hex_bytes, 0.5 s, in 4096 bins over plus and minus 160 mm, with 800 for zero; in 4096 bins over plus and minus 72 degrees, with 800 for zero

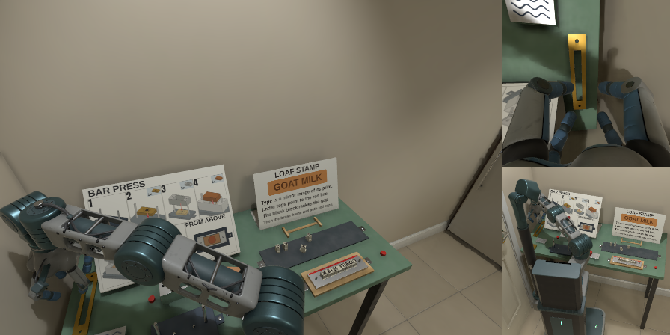R -490 612 393, -9 100 5, -90 -10 42, 65, tips 0 -42 158, 42 0 157, 0 42 158, -40 0 157. Base. Camera 1476, 0 53 85, 100 0 0

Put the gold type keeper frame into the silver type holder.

81D8028028008008009698008008008008008008008008008348007FC8078007F8
